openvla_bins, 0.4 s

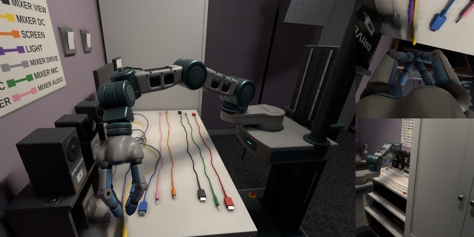R -121 199 407, 12 98 -17, 89 -18 -43, 15, tips 0 -17 158, 16 0 157, 0 17 157, -16 0 157. Base. Camera 430, 1 -92 -40

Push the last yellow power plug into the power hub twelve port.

126 143 132 129 125 127 23 128 128 128 128 128 128 128 128 128 128 128 128 128 128 128
